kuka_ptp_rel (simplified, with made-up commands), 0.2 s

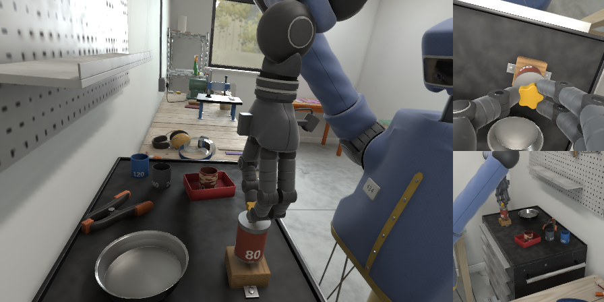R joints 137 7 -100 105 -72 44 91, 560 170 151, 0 0 -100, -17 98 0, 20, tips 0 -22 176, 15 20 177, -15 21 177. Torso joints 497. Camera 685 535 385, -16 -92 -36, -99 13 10

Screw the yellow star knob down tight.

PTP_REL {A1 -1.76, A2 0.06, A3 1.98, A4 -0.54, A5 -2.80, A6 -0.69, A7 20.65}
GRIP(5.0)
